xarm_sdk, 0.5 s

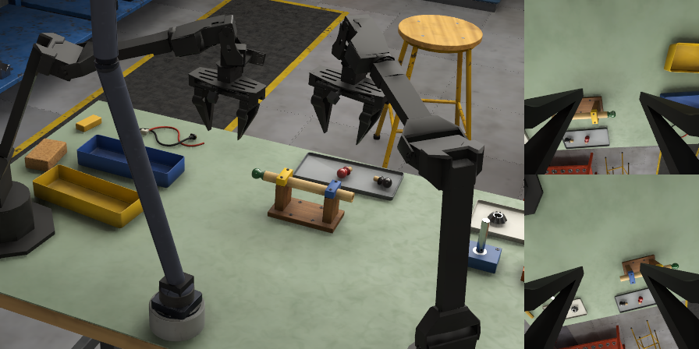R 308 -163 302, -1 3 -100, 9 100 3, 66. L 275 67 258, -1 0 -100, 3 100 0, 66. Camera -1017 -684 1049, 76 39 -51, 48 -88 4
right.set_servo_cartesian([308.4, -162.7, 302.0, 178.3, -0.9, 174.9])
right.set_gripper_position(850)
left.set_servo_cartesian([275.1, 67.2, 257.7, -179.8, -0.4, 178.3])
left.set_gripper_position(850)

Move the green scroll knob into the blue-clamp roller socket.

right.set_servo_cartesian([329.6, -96.5, 263.9, 172.3, 7.5, 149.5])
left.set_servo_cartesian([277.4, 146.9, 263.4, -179.4, -0.2, 178.2])
